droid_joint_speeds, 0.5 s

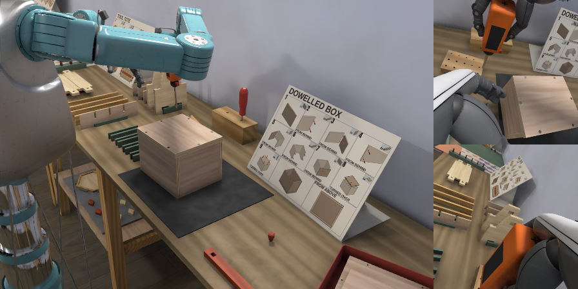R joints 70 56 -65 94 87 -57 2, 526 -237 277, -6 17 -98, 83 56 5, 33, tips -3 22 121, 22 67 124, 5 73 127. L joints 70 9 -75 90 81 -59 79, 372 -163 287, -62 -58 -52, -78 37 51, 96, tips 16 13 123, 21 -104 125, 4 -106 126. Torso joints 458. Base. Camera -672 -934 739, 80 35 -48, 41 -91 1

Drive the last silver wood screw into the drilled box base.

[0.02, -0.31, -0.10, -0.26, -0.70, 0.05, 0.91, 0.81, 0.000, 0.000, 0.000, 0.000, 0.000, 0.000, 0.000, 0.000, 0.000, 0.00, 0.00, 0.00, 0.00, 0.00, 0.00, 0.00, 0.00, 0.000, 0.000, 0.000, 0.000, 0.000, 0.000, 0.000, 0.000, 0.000, 0.000, 0.000, 0.000, 0.000]
